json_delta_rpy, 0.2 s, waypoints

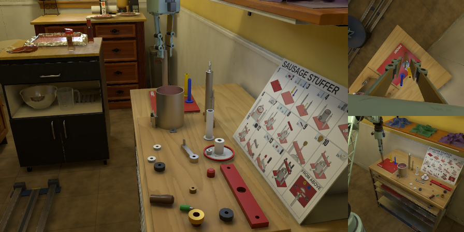R 834 417 1069, 0 0 -100, 83 55 0, 33. Base. Camera 656 -946 1378, 14 90 -41, 99 -16 -1

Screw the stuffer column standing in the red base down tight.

{"arm": {"position": {"x": 0.0, "y": 0.0, "z": 0.2}, "rotation": {"roll": 0.0, "pitch": 0.0, "yaw": 20.5}}, "base": {"forward": 0.1, "left": 0.0, "turn_left": 0.0}}
